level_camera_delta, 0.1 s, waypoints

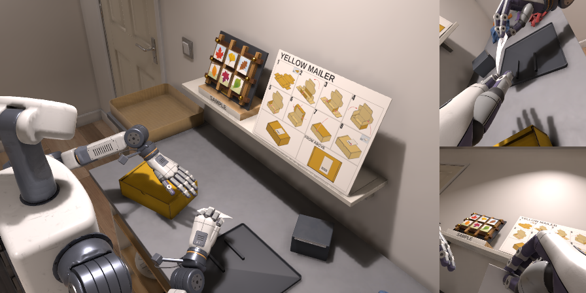R -42 902 908, 23 32 92, 20 -94 27, 0, tips 15 40 123, 20 51 125, 4 51 125, -12 51 121, -28 49 110. L -186 958 1077, 8 100 -4, -86 9 49, 30, tips 55 -104 75, 27 -144 97, 4 -153 102, -18 -145 97, -40 -123 85. Base. Camera 1899, 0 58 81, 100 1 0

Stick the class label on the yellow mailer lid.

R479502515501501500501t501507498i500495498m500498499r500500500l500500500 L500499500500500500499t500500500i500500500r500500500l499500499 B500500500
